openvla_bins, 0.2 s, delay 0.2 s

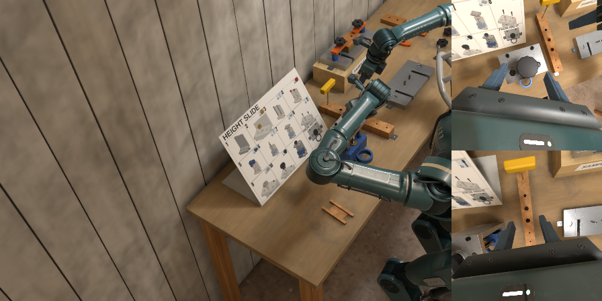R 492 -251 1972, -13 53 84, 55 -67 51, 50. L 431 -124 1810, -6 24 97, 93 -35 14, 76. Base. Camera 1531, -15 -68 -72

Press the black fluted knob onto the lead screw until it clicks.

128 128 128 128 128 128 116 132 129 102 128 128 128 175 128 128 128
